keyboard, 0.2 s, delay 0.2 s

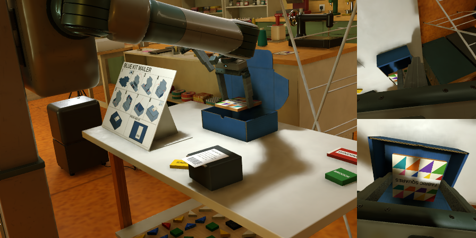R 186 404 1485, 13 99 10, -59 0 81, 125. L 110 308 1715, 50 81 -30, 78 -27 56, 0. Base. Camera 516, -3 29 96, 100 10 0

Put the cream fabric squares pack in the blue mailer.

R> d1 f19 x3 L> z2
